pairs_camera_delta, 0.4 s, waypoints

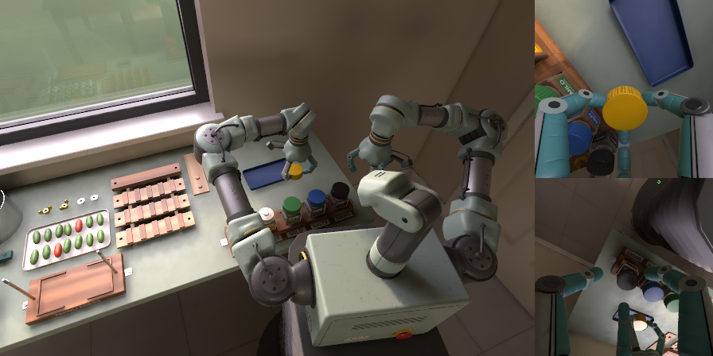R 303 -8 955, -1 64 76, -93 27 -24, 66, tips 0 -41 144, 35 21 144, -36 21 144. L 96 -23 1097, -1 64 77, -38 -71 59, 51, tips 0 35 140, 29 -16 136, -29 -16 136. Base. Camera 929, 1 -65 -76

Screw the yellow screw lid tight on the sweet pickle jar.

R: grip=+1 thumb thumb_x=+0 thumb_y=+0 thumb_z=+0 index index_x=+0 index_y=+0 index_z=+0 middle middle_x=+0 middle_y=+0 middle_z=+0 | L: position x=-38 y=+31 z=-66 rotation rx=+0.1 ry=-23.3 rz=-27.4 grip=-15 thumb thumb_x=+0 thumb_y=-18 thumb_z=-8 index index_x=-18 index_y=+11 index_z=-8 middle middle_x=+19 middle_y=+11 middle_z=-9 | base forward=+0 left=+0 turn_left=+0.0
